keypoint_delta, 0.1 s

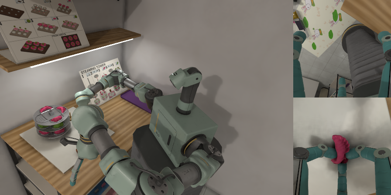R -304 891 917, 0 100 0, 100 0 -10, 17, tips 0 -18 132, 13 8 131, -13 8 131. L -130 616 432, 0 100 0, -44 0 90, 142, tips 0 82 147, 71 -41 147, -71 -41 147. Base. Camera 1721, 7 55 83, 99 -13 0

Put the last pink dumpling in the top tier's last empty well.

R501474498502499500492500499t500501499i499499499m502499499 L500500500
